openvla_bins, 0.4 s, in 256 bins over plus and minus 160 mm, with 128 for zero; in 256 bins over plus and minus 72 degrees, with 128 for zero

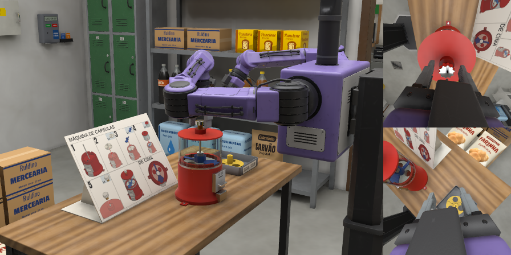R 116 -97 1896, -54 84 2, -32 -23 92, 60. L 30 -16 1630, 0 97 25, -75 -16 64, 60. Base. Camera 1420, 0 -97 -25

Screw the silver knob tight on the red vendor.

128 128 128 128 128 128 162 129 109 122 128 123 127 163 128 128 128
